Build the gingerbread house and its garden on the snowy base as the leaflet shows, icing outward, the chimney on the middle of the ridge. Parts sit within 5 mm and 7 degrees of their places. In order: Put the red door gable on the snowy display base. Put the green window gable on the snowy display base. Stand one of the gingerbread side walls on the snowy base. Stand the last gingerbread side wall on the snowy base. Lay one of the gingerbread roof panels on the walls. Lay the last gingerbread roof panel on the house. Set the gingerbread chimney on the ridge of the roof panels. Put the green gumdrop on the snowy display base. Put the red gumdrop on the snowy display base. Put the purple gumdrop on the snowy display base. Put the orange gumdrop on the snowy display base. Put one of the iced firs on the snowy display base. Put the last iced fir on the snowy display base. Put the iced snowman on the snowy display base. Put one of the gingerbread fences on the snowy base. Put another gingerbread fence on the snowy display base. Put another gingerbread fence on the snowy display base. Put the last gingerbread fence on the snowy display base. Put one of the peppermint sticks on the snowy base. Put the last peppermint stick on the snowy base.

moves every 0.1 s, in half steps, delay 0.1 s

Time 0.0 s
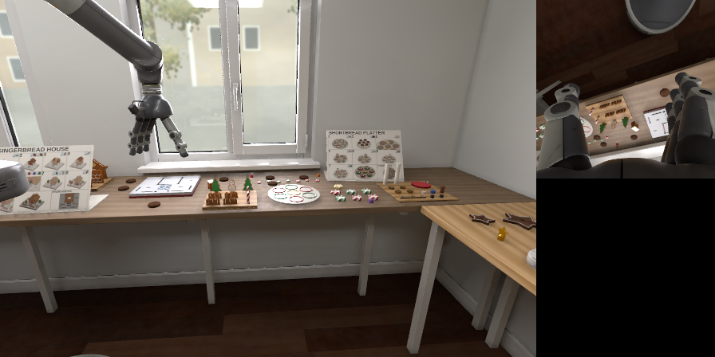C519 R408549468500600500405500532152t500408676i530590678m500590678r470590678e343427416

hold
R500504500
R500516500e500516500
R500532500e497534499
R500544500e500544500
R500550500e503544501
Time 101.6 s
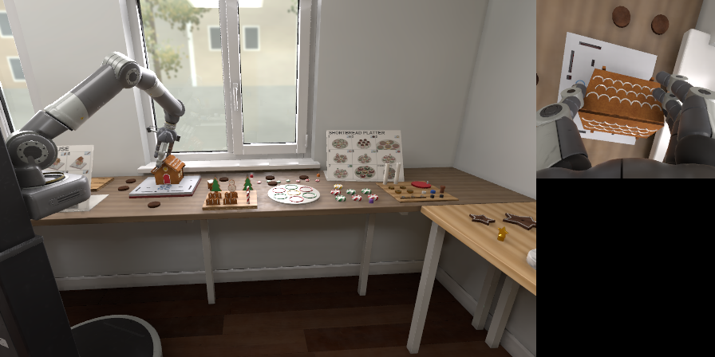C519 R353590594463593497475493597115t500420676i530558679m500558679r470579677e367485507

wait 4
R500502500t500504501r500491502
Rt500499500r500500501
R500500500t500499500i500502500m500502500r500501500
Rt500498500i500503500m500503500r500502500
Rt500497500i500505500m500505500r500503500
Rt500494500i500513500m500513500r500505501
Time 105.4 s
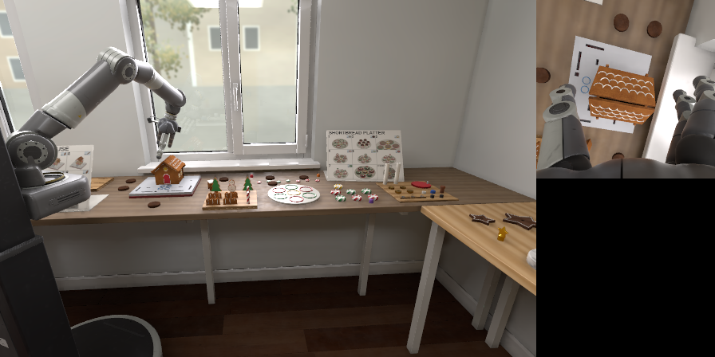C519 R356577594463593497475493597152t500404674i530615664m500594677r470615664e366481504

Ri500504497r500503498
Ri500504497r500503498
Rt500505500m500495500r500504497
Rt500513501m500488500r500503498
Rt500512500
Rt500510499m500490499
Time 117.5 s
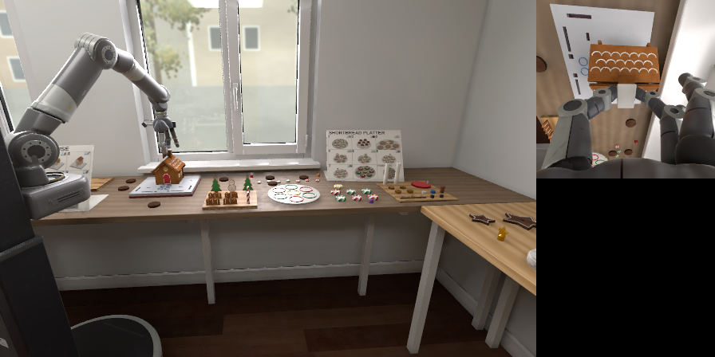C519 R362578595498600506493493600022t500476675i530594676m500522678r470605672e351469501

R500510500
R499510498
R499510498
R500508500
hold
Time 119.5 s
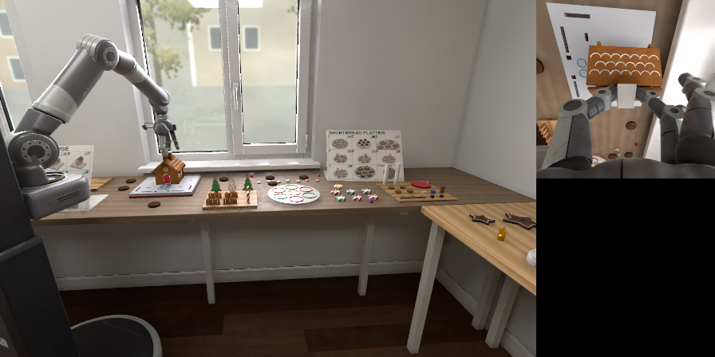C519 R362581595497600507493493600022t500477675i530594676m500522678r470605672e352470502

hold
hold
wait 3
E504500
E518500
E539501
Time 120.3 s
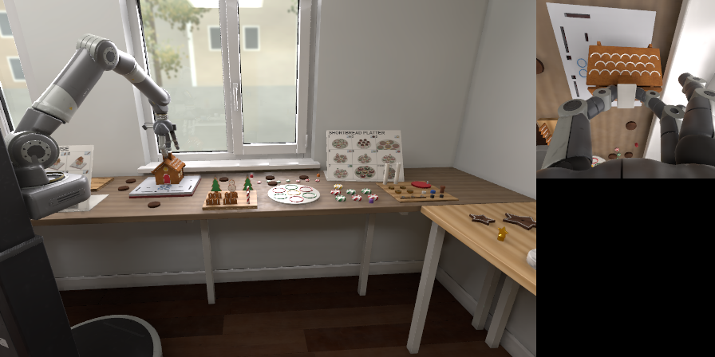C519 R362581595497600507493493600022t500477675i530594676m500522678r470605672e352470502

E563502
E587502
E610503
E631503
E648503
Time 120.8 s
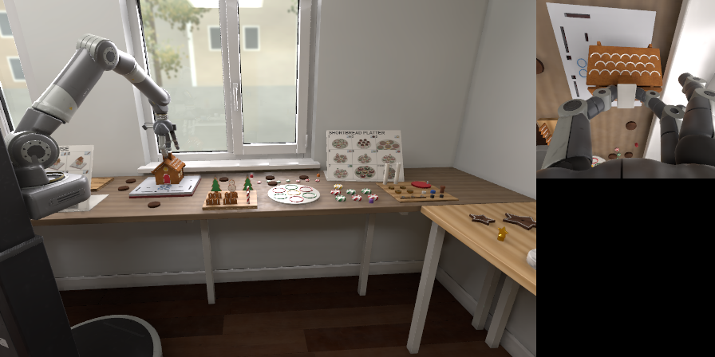C519 R362581595497600507493493600022t500477675i530594676m500522678r470605672e352470502

E661504
E670504
E675504
E676504
E673504
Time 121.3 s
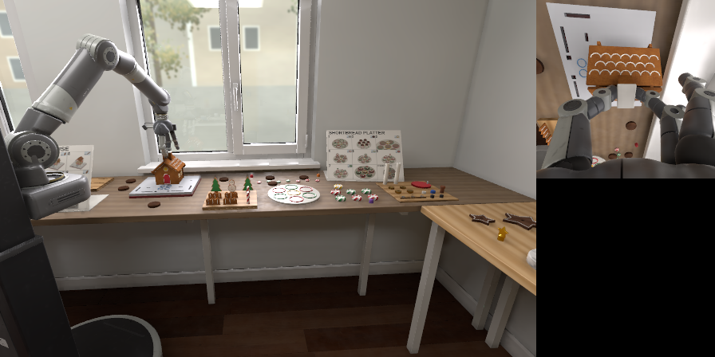C519 R362581595497600507493493600022t500477675i530594676m500522678r470605672e352470502

E665504
E653504
E638504
E619503
E597502
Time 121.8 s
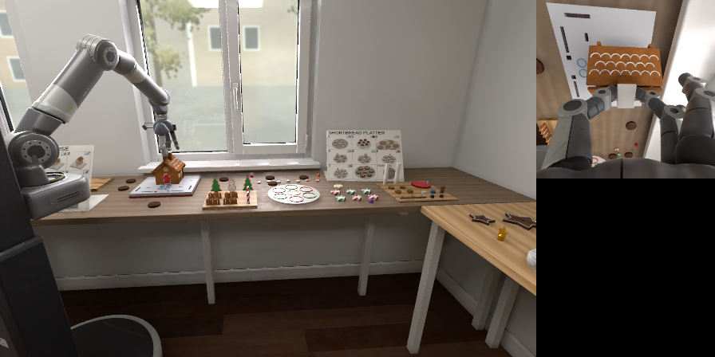C519 R362581595497600507493493600022t500477675i530594676m500522678r470605672e352470502

E573502
E547501
hold
hold
hold
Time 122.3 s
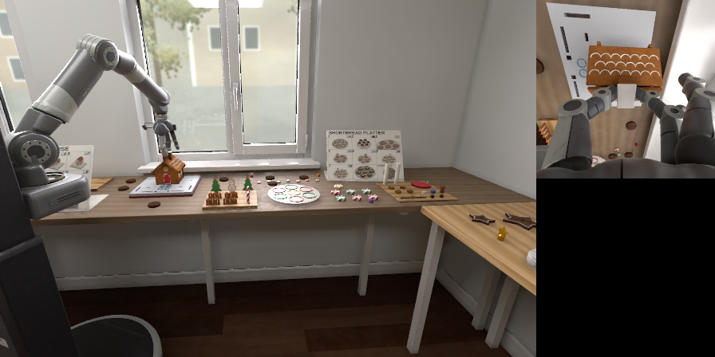C519 R362581595497600507493493600022t500477675i530594676m500522678r470605672e352470502

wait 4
Rt500504499m500494498
Rt500501500m500499500
Rt500498500m500501500
Rt500497500m500502500
Rt500496500m500503500
Rt500492500i500509496m500508500r500506496
Rt500492500i500519490m500508500r500511492
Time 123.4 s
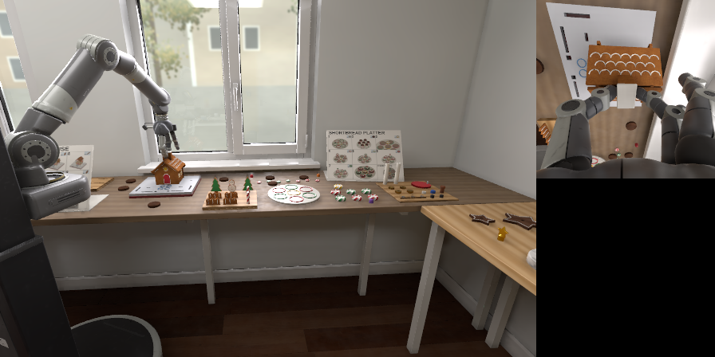C519 R362581595497600507493493600029t500473675i530595676m500525678r470605672e352470502

Ri500518490r500515489
Ri500515490
Ri500512491r500508493
Ri500510492r500505496
Rr500504496
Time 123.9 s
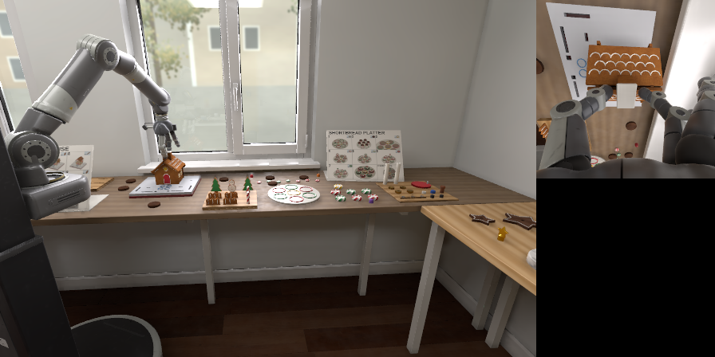C519 R362581595497600507493493600043t500466676i530620661m500533678r470621661e352470502

hold
Ri500502499r500505496
hold
R500496500r500503497
R500486500
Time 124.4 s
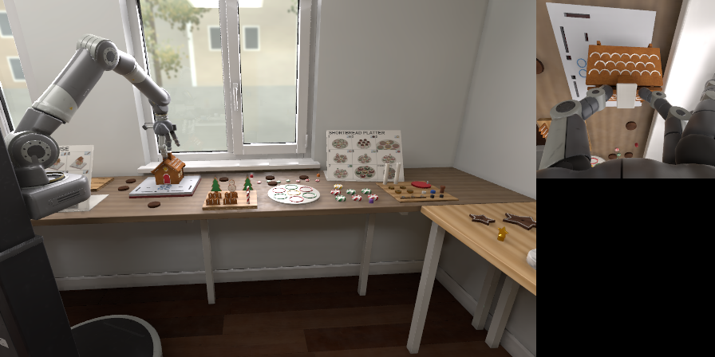C519 R362581595497600507493493600044t500466676i530625657m500533678r470625657e352470502

R497470499498500501500
R492456498498500504500
R476448497499500510500
R456446496499500520500
R436450494497500528500
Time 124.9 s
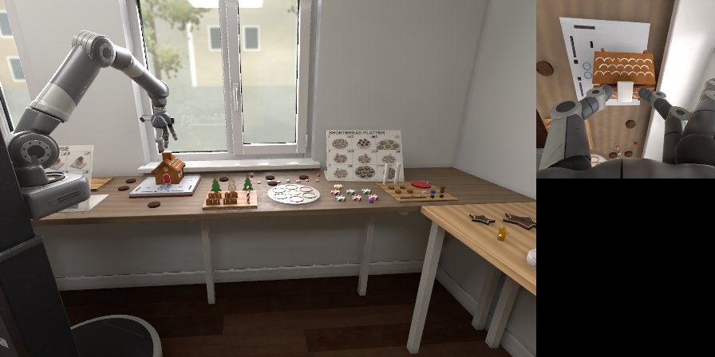C519 R358570595492599506493493600044t500466676i530625657m500533678r470625657e350468499

R419458494498500533500e513500487
R408464492497500536500
R402468491497500536500
R401472492496500534500
R401474492496500534500
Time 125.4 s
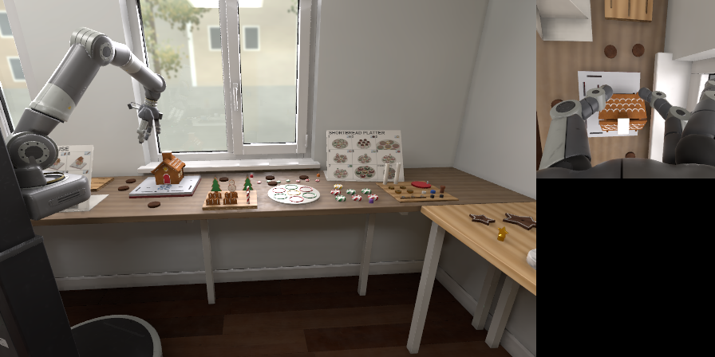C519 R333559593462593504495494600044t500466676i530625657m500533678r470625657e352467496

R402474491497500536500
R401474489497500536500
R401474492498500533500
R401472492498500533500
R402472491497500536500
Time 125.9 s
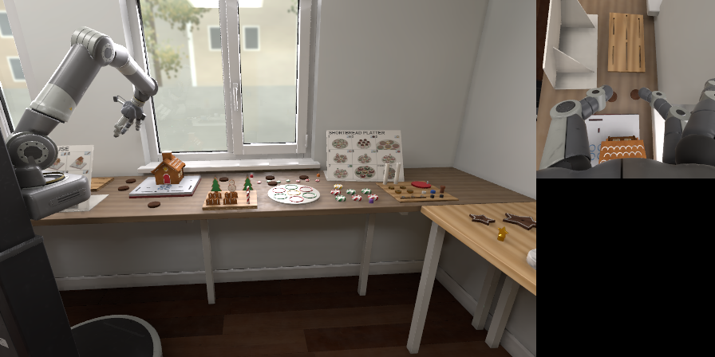C519 R303551590434575501497495600044t500466676i530625657m500533678r470625657e353467495

R402472491497500536500
R402472491497500536500e520514508
R400474490497500536500
R401478492497502536500
R401484492498502533500
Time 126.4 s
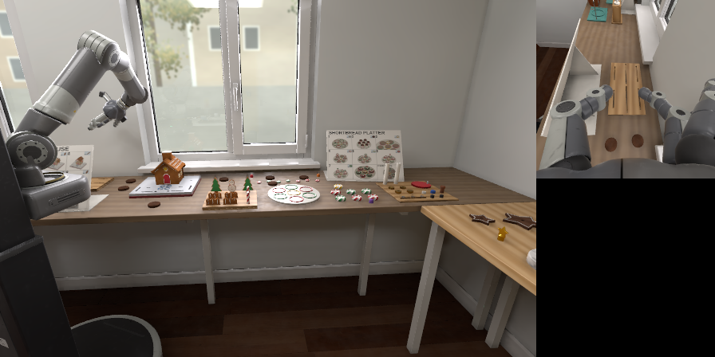C519 R278543587415553500498497600044t500466676i530625657m500533678r470625657e356470497

R406490493499500524500
R413498493500500514500
R431502493500502507500
R452504496
R474504498
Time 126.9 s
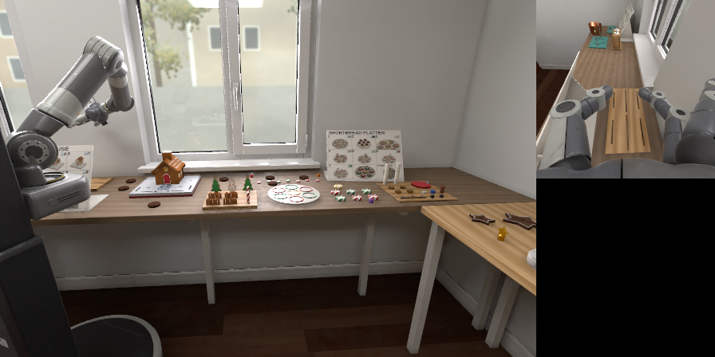C519 R255541586408539500498498600044t500466676i530625657m500533678r470625657e355473503

hold
R499500498
hold
hold
E493501
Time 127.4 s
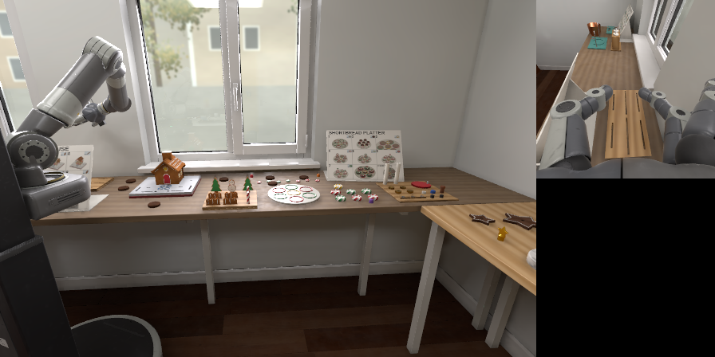C519 R253541585408539500499497600044t500466676i530625657m500533678r470625657e354473504

E473505
E444510
E412516
E384521
E364524
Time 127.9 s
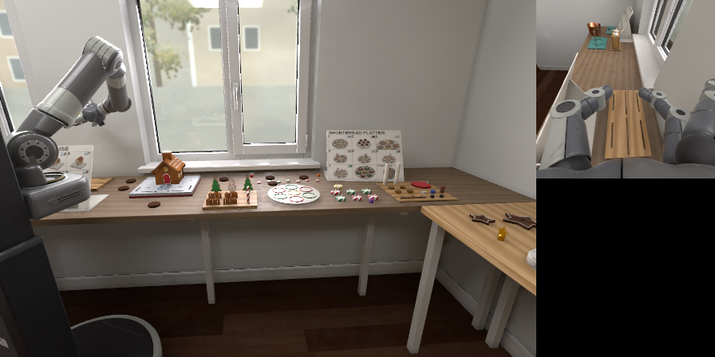C519 R253541585408539500499497600044t500466676i530625657m500533678r470625657e354473504

E354526
E354526
E364524
E385521
E414515
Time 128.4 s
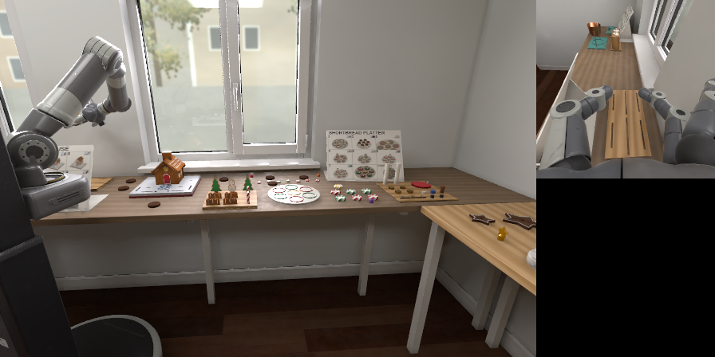C519 R253541585408539500499497600044t500466676i530625657m500533678r470625657e354473504

E448509
hold
hold
hold
hold
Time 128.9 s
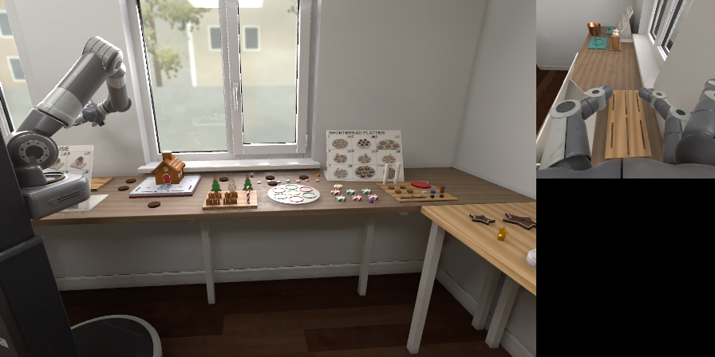C519 R253541585408539500499497600044t500466676i530625657m500533678r470625657e354473504

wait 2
R508498500504500499500
R519498500511498495500
R536496501520498490500
R553494502529498485500
R570494501535496479500
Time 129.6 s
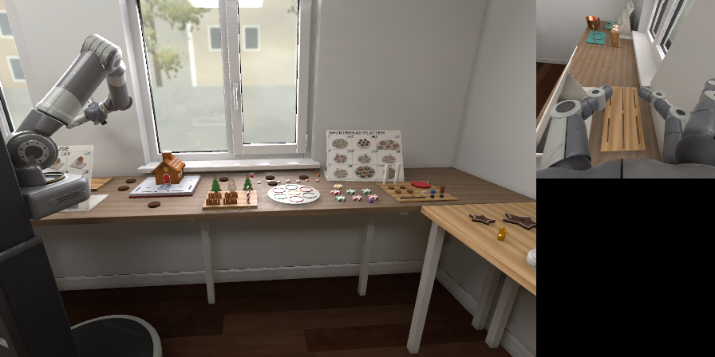C519 R257541586410543503498489599044t500466676i530625657m500533678r470625657e355471501

R582496502540494475500
R591498503543490470500
R598498505544488467500
R600500505542488466500
R602500504541486464500
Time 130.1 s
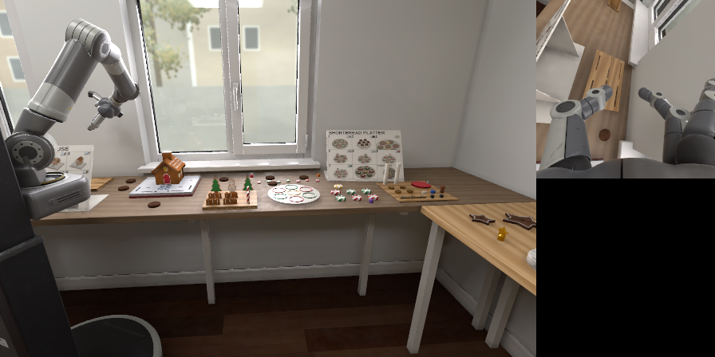C519 R284541587424562520481450585044t500466676i530625657m500533678r470625657e355461482

R602500504539484463500
R602502506536484462500
R600502507534484460500
R600500505531482459500
R600500505529482458500
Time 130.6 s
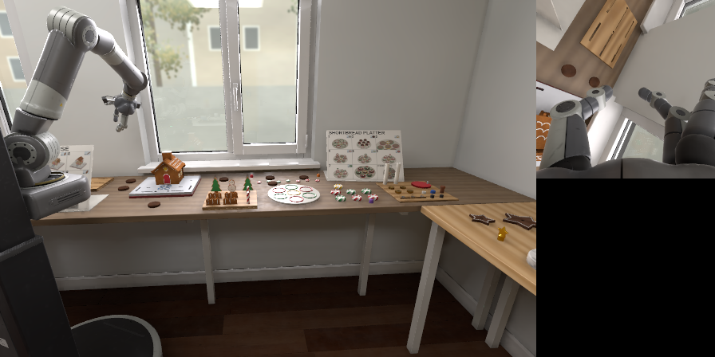C519 R313541589445576535449436557044t500466676i530625657m500533678r470625657e352457471

R600502505527480458500
R600502505526480456500
R600500507524480455500
R598500505521478452500
R596504506519478452500
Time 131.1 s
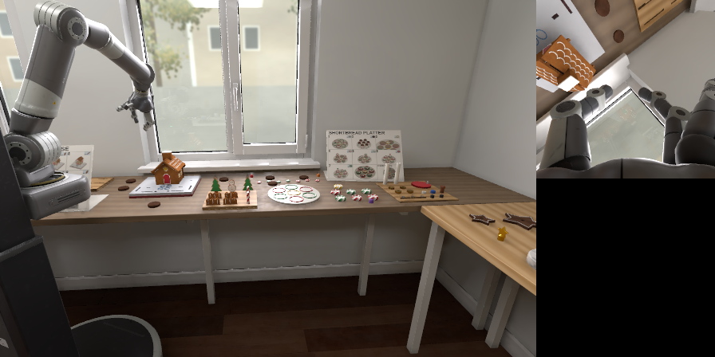C519 R342541591470583547416454528044t500466676i530625657m500533678r470625657e350455465

R592504505517480453500
R585504505513482454500
R573506505510484459500
R556506506508486466500
R540504502505490475500
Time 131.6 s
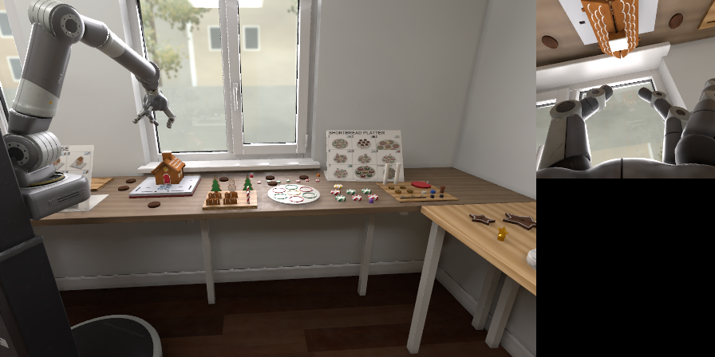C519 R364543593493584554401487507044t500466676i530625657m500533678r470625657e350454463

R523502501502494485500
hold
R503500501
R500500500
hold
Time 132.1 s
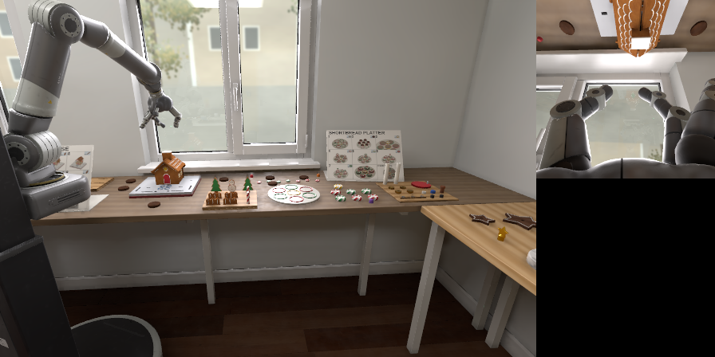C519 R371543593500583556400500501044t500466676i530625657m500533678r470625657e349454463

B500500499
B496500492
B489500480
R503498495 B482501467
B475501455
B469501445
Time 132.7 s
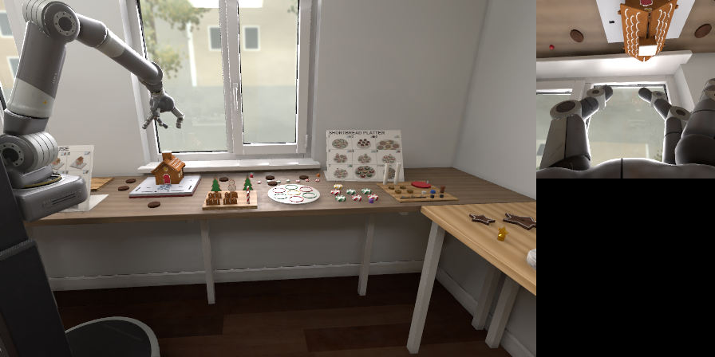C519 R381543582505583555400500509044t500466676i530625657m500533678r470625657e349454452

R499498498 B465502437
R501498497 B462502430
B460503429
B461503429
B462502432
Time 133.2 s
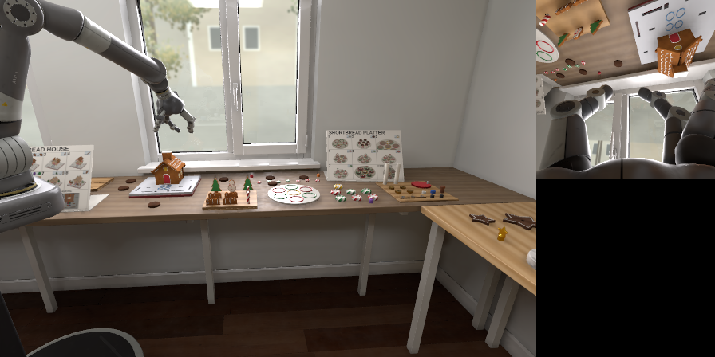C519 R408543541519583552406500535044t500466676i530625657m500533678r470625657e343454422

B465502439
B469502444
B476501456
R500502503 B482501469
R497502506 B489501481
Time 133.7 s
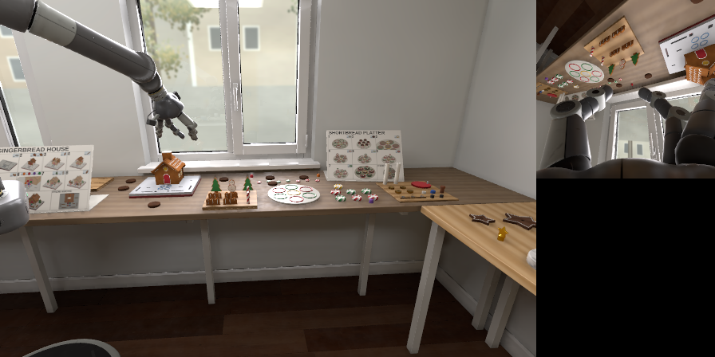C519 R420543503529583548415499553044t500466676i530625657m500533678r470625657e334454402

B497501492
R500500503 B505500495
R502502504 B512500489
B518500481
B525500474
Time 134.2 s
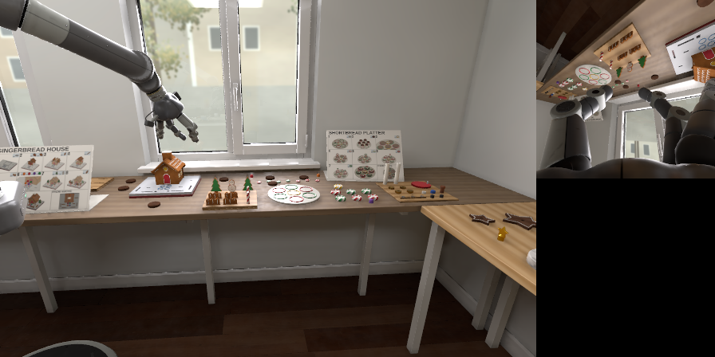C519 R425543499532583546418500557044t500466676i530625657m500533678r470625657e337454403

B532499468
R503502500 B538499461
R504502498500500500500 B544499457
B549498452
B553498446
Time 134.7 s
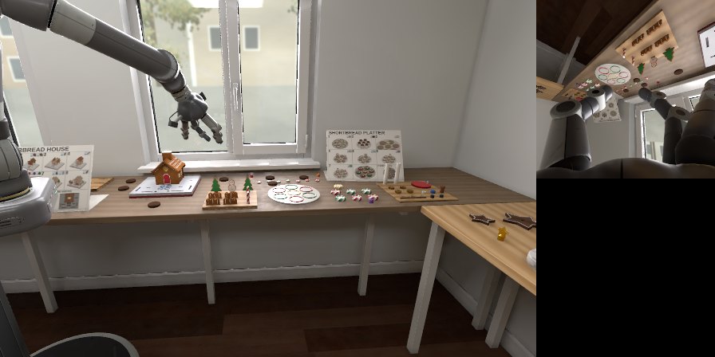C519 R455543490538583541426500568044t500466676i530625657m500533678r470625657e355454408

B558497443
R501500498 B562497439
B565496437
B567496434
B569495433
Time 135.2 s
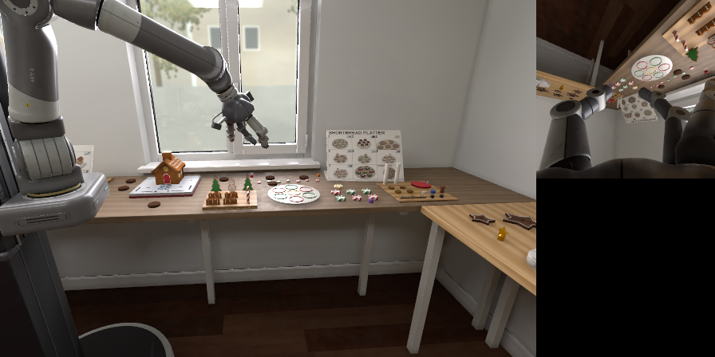C519 R500543467546583531444500583044t500466676i530625657m500533678r470625657e384454411

B571495432
B571495433
B570495434
B570495434
B568496437
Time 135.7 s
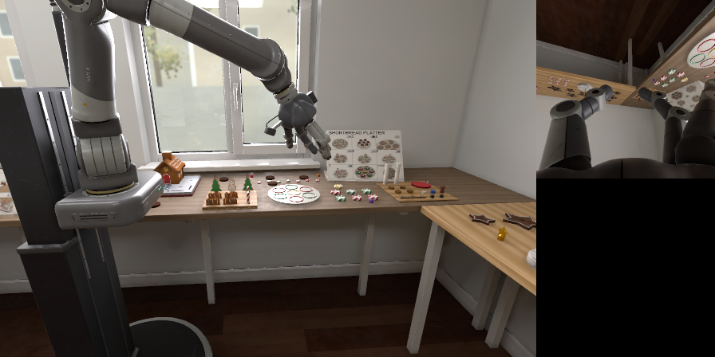C519 R543543429553583518468500595044t500466676i530625657m500533678r470625657e417454405

B565496439
B561496441
B558496445
B554497450
B549497455
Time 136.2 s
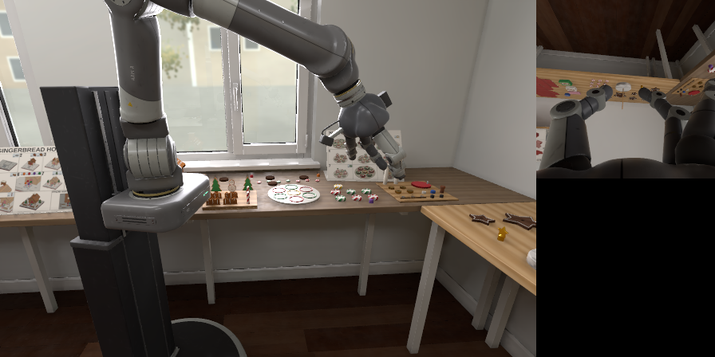C519 R573543387556583505491500600044t500466676i530625657m500533678r470625657e444454394

B544498459
R498498500 B538498465
B532498470
B525499477
B518499485
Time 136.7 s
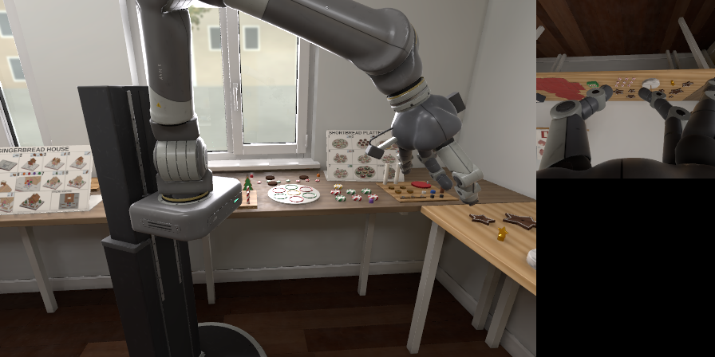C519 R586544358556583497505500600044t500466676i530625657m500533678r470625657e458454384

R499498504 B511499489
B505499494
B504499501
B508499507
B515499516
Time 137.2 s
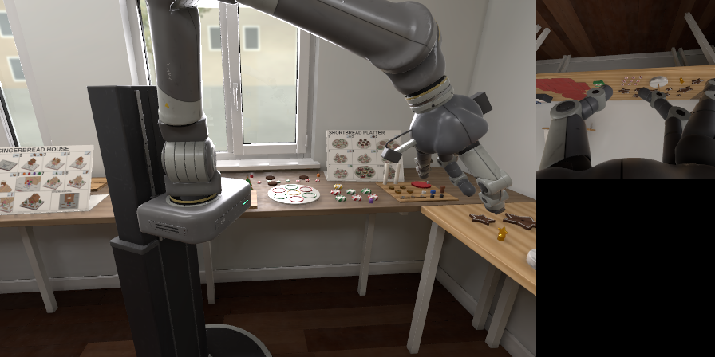C519 R589543354556583496507500600044t500466676i530625657m500533678r470625657e461454383

B522500526
R503502503 B529500536
B535501543
B541501551
B546502557
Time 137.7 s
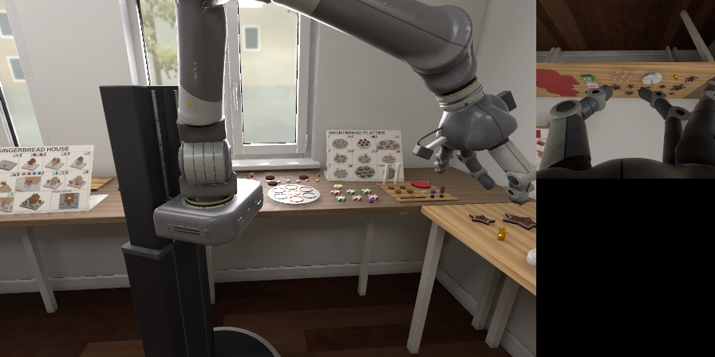C519 R607543364556583501498500600044t500466676i530625657m500533678r470625657e477454381

B551503563
B555504567
R501500504 B560504571
B563505573
B566506576
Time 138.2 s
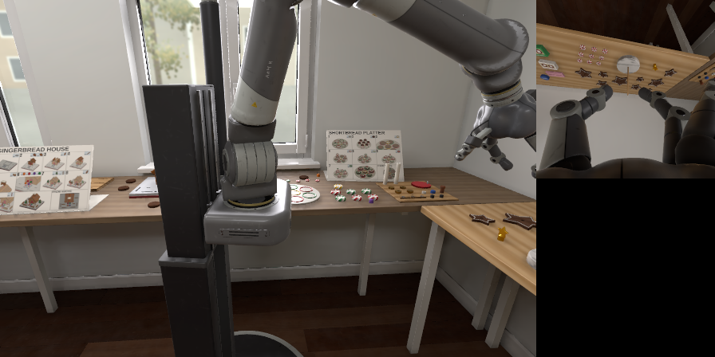C519 R644543397554583514475500597044t500466676i530625657m500533678r470625657e513454384

B568506577
B570506577
B571506577
B572506577
B571506576
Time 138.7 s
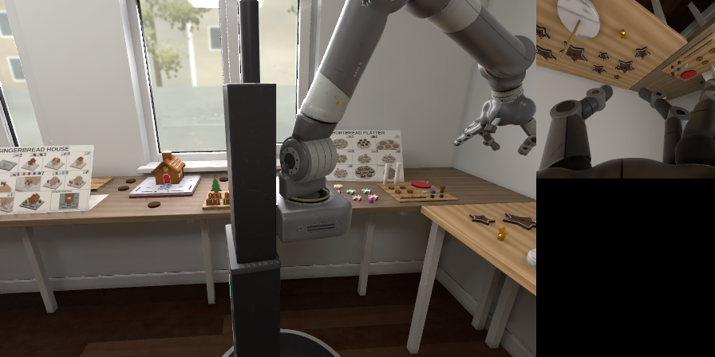C519 R682543457547583531445500584044t500466676i530625657m500533678r470625657e567454404

B569506574
B567506571
B565505568
B563505565
B559505563
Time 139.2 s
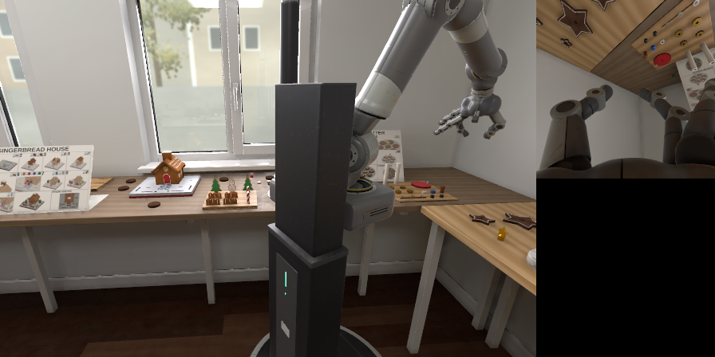C519 R699543518536583543424500565044t500466676i530625657m500533678r470625657e603454434

B555504558
R498498499 B550504551
B545503547
B539503540
R500498497 B533502534
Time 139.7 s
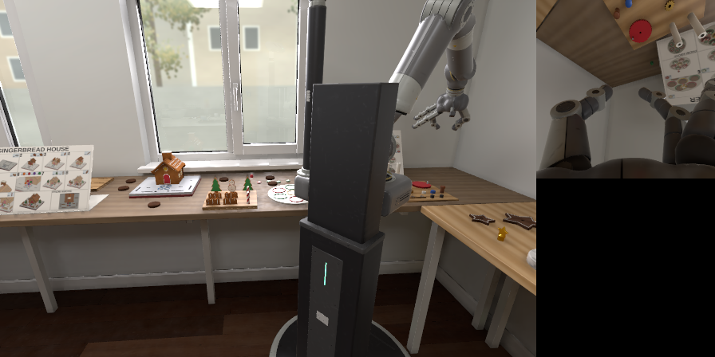C519 R699544566526583549411500546044t500466676i530625657m500533678r470625657e623454461

B528502526
B521502519
B514501511
R499498496 B508501505
hold
